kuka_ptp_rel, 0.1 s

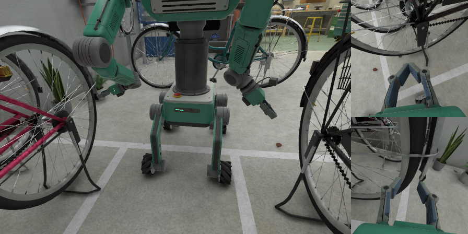R joints 56 4 -1 117 65 84 62, 39 -507 362, 7 -92 -38, -100 -8 0, 39. L joints 89 -11 10 125 68 62 42, 226 345 384, 12 70 -71, 98 -17 0, 0. Torso joints 12. Base. Camera 907 104 724, -86 -18 -47, -19 98 -3

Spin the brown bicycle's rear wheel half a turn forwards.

R: PTP_REL {A1 1.65, A2 -1.51, A3 1.14, A4 2.07, A5 0.02, A6 0.66, A7 -0.28}
R: GRIP(70.4)
L: GRIP(0.2)
